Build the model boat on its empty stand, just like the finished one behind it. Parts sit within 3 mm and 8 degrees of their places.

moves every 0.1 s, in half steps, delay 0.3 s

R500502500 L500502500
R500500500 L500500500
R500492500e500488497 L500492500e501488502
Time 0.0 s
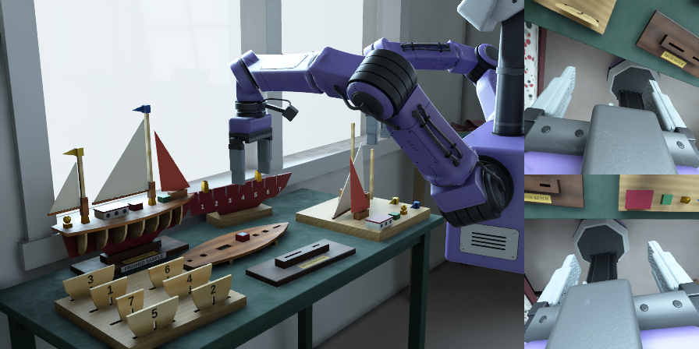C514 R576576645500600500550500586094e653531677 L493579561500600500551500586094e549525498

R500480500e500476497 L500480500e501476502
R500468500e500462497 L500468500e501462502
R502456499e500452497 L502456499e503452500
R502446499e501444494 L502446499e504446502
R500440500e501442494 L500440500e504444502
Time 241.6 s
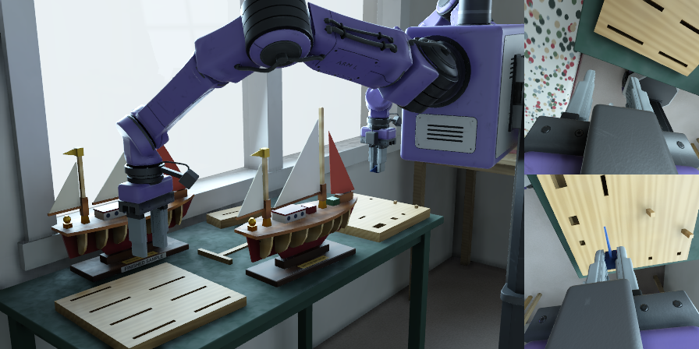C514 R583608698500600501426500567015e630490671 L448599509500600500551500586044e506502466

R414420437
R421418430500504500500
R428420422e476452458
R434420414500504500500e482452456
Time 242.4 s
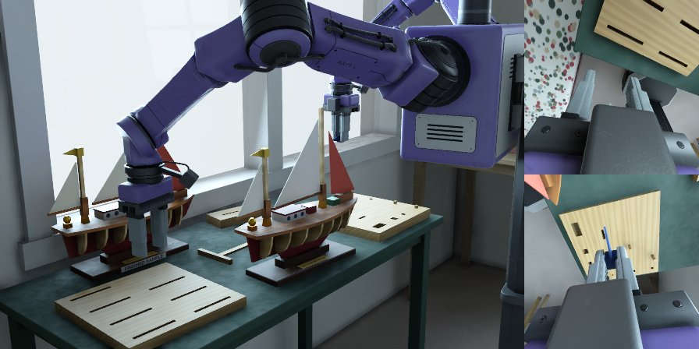C514 R553580678500600501427500569015e617475659 L448599509500600500551500586044e505502466

R466428393497502500500
R469428390498504501500
R472428391
R472428391500504500500
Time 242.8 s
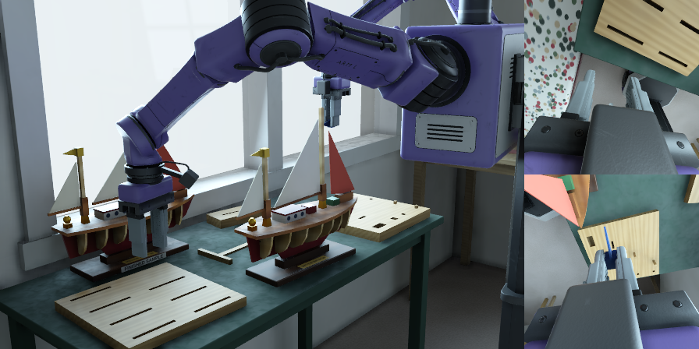C514 R545567662500600501429499570015e615467650 L448599509500600500551500586044e505502466

R472428391
R472432395499504498500
R476442410
R482456431
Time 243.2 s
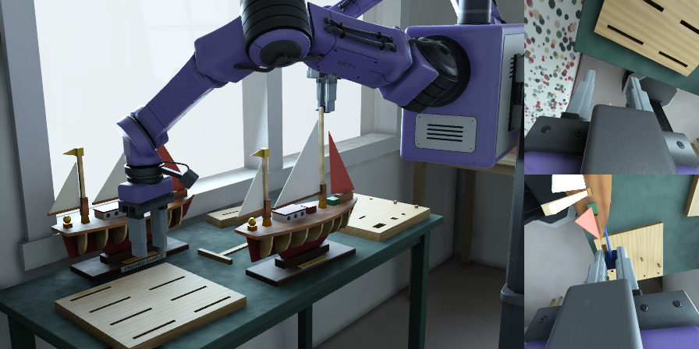C514 R540554643499600501430499571015e614460639 L448599509500600500551500586044e505502466

R490476460
R495490484
hold
hold
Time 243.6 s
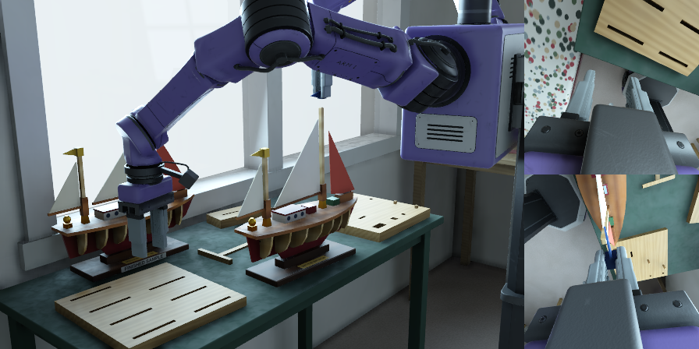C514 R536543627500600501431500573015e613456630 L448599509500600500551500586044e505502466

hold
hold
R500508497502500499500
R502514496
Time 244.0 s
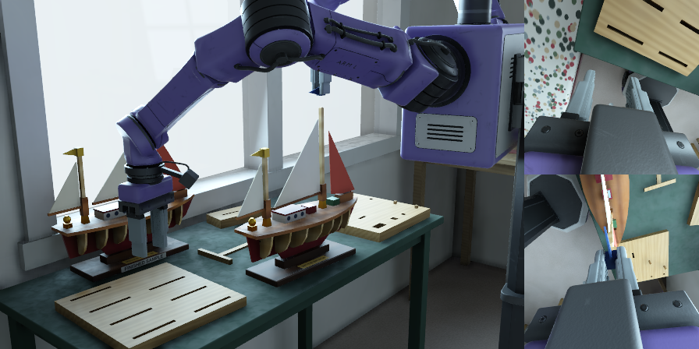C514 R535542625500600500431500573015e613456629 L448599509500600500551500586044e506502466

R503526498
R502532499502500499500
R501534502
R501530502
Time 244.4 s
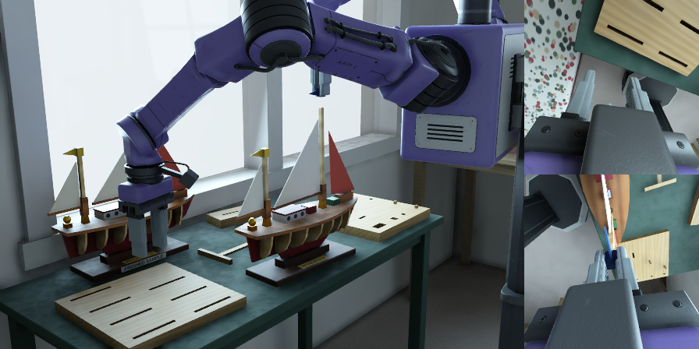C514 R535543625501600501431500573015e612456629 L448599509500600500551500586044e506502466

R501526502
R500522500
hold
R500508500
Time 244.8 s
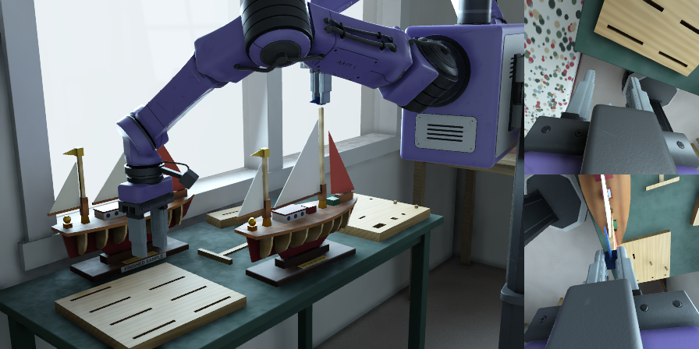C514 R536548625501600501431500573015e610457629 L448599509500600500551500586044e506502466

hold
hold
hold
R501512502
R501520502
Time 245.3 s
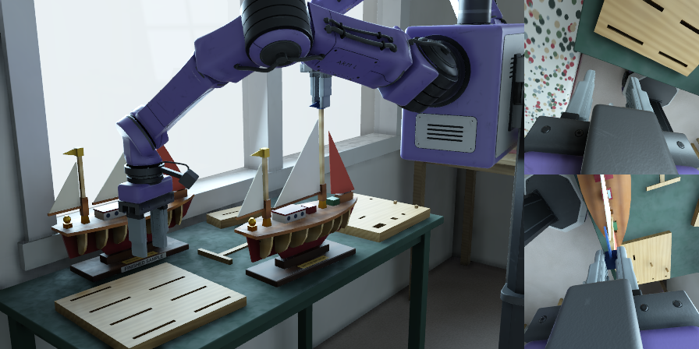C514 R536550625501600502431500573015e609457629 L448599509500600500551500586044e506502466

R503522500
hold
R500506500
hold
hold
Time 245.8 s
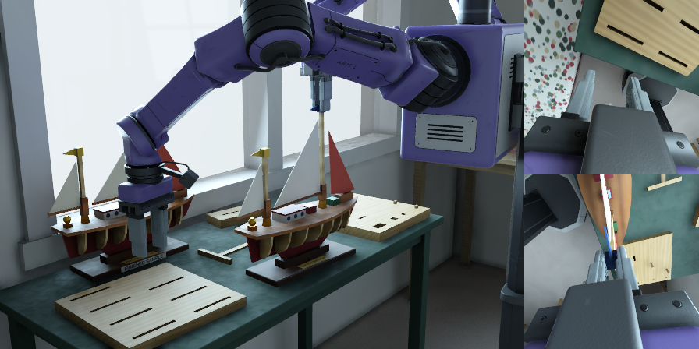C514 R536553625501600501431500573015e608457629 L448599509500600500551500586044e506502466

R500502500500500500514
hold
hold
hold
hold
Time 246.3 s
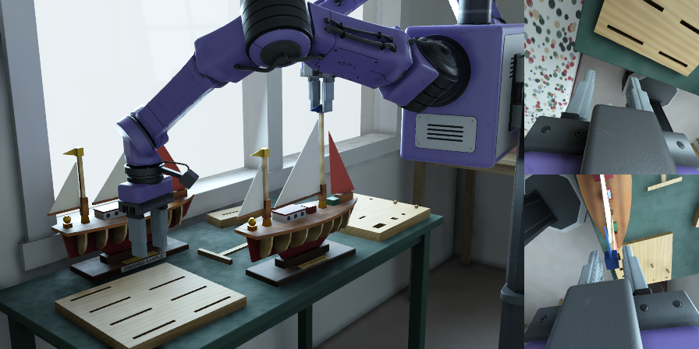C514 R536553625501600501431500573029e608458629 L448599509500600500551500586044e506502466

hold
R500484500
R501464502
R503450510
R508448524
R516450553
R522454581
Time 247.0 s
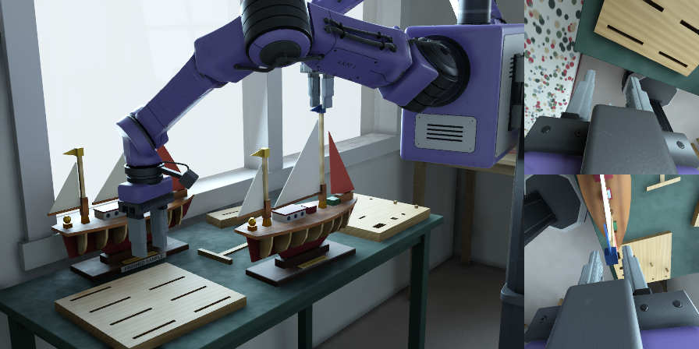C514 R536549625501600501431500573029e609457629 L448599509500600500551500586044e506502466

R527466608
R533482621e544514554
R533498626500500500500
R535512627
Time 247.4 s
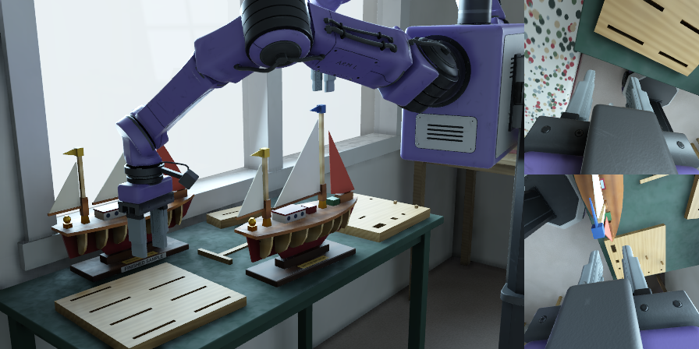C514 R537541632501600501431500573029e615456632 L448599509500600500551500586044e505502466

R533526626500500500500
R532534624
R531538622500500500500
R531540622
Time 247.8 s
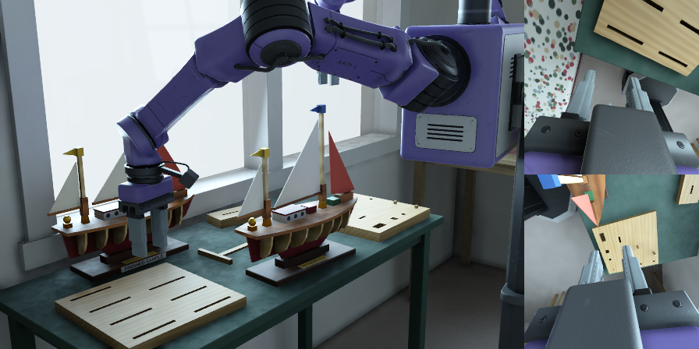C514 R544539655501600501431500573029e622459641 L448599509500600500551500586044e506502466

R531542622
R532542617501500502500
R525536599
R520528575
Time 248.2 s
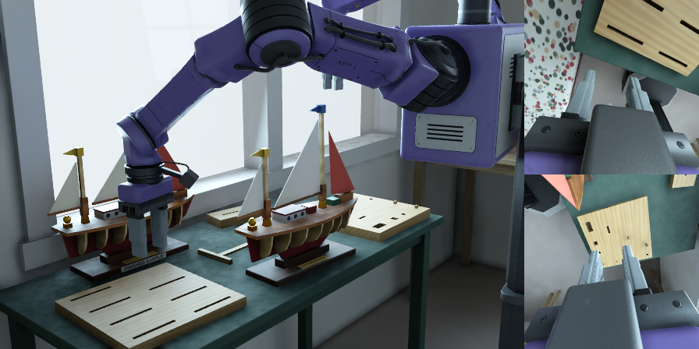C514 R548544673501600500431500573029e624465650 L448599509500600500551500586044e506502466

R511518544e505518519
hold
hold
hold
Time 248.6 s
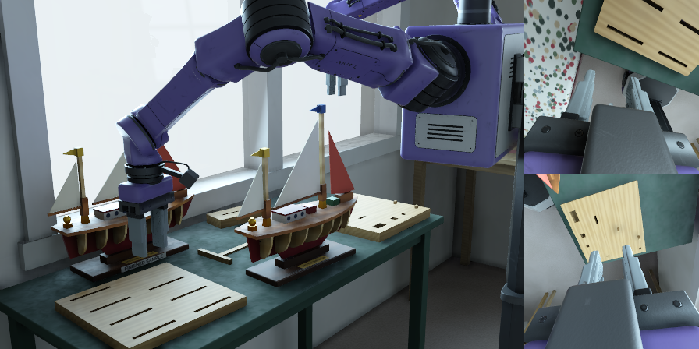C514 R553551692500600500431500573029e625471657 L448599509500600500551500586044e506502466

hold
hold
hold
hold
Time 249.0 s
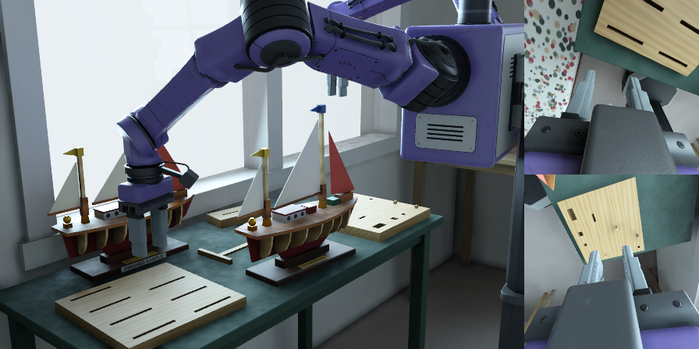C514 R553551693500600501431500573029e626472658 L448599509500600500551500586044e505502466

hold
hold
hold
hold
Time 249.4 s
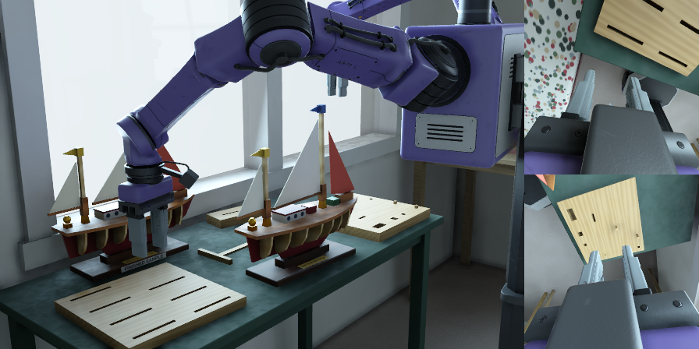C514 R553551693500600501431499573029e626472658 L448599509500600500551500586044e505502466

hold
hold
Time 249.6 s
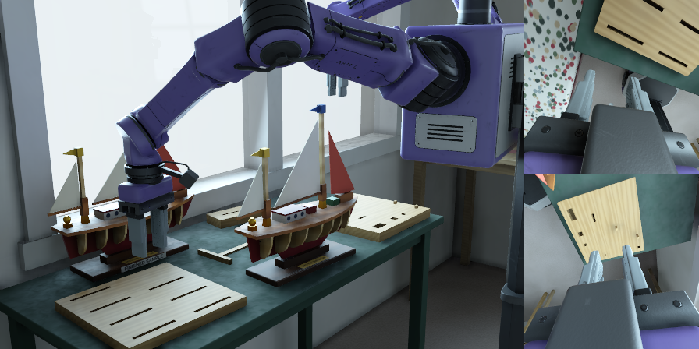C514 R553551693500600501431499573029e626472658 L448599509500600500551500586044e505502466

R500502500
done
